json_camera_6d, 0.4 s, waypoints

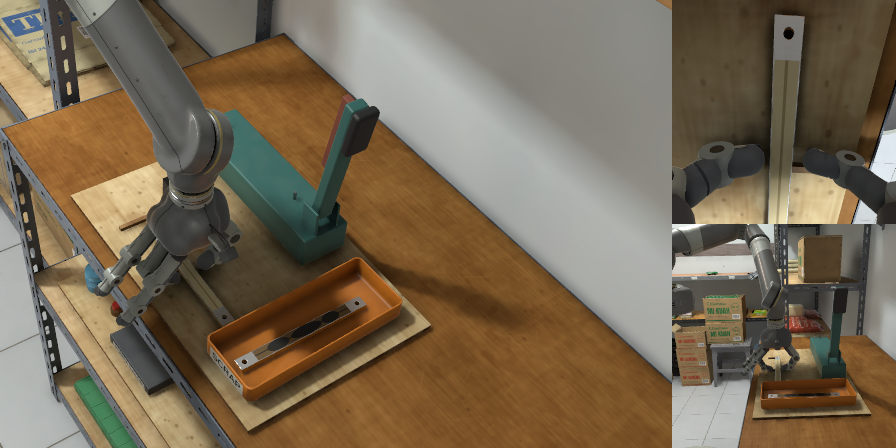R -223 74 1379, -14 65 75, -79 38 -49, 32, tips 0 -29 158, 30 122 159, 0 26 161, -30 124 157. Base. Camera 1086, 11 -69 -72
{"arm": {"position": [-0.223, 0.074, 1.379], "rotation": [0.601, 0.656, -0.456, -0.786, 0.383, -0.485], "gripper": 0.032, "thumb": [0.000, -0.029, 0.158], "index": [0.030, 0.122, 0.159], "middle": [0.000, 0.026, 0.161], "ring": [-0.030, 0.124, 0.157]}, "base": [0.000, 0.000, 0.000]}

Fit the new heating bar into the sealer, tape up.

{"arm": {"position": [-0.223, 0.074, 1.379], "rotation": [0.602, 0.656, -0.455, -0.786, 0.384, -0.486], "gripper": 0.016, "thumb": [0.000, -0.022, 0.158], "index": [0.030, 0.124, 0.157], "middle": [0.000, 0.017, 0.161], "ring": [-0.030, 0.124, 0.158]}, "base": [0.000, 0.000, 0.000]}
